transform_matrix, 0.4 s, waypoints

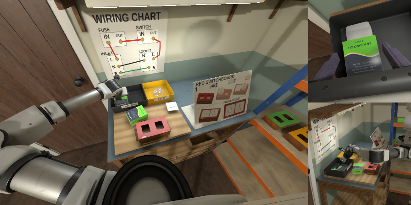R 777 164 115, 59 11 -80, 18 -98 -1, 95. Base. Camera 248 -9 601, 67 -8 -74, -12 -99 0
matrix: 0.785 0.175 0.594 0.777 0.134 -0.984 0.113 0.164 0.605 -0.009 -0.796 0.115; gripper: 0.095
base: 0.000 0.000 0.000

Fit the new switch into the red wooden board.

matrix: 0.786 0.175 0.593 0.777 0.134 -0.985 0.112 0.163 0.603 -0.009 -0.798 0.149
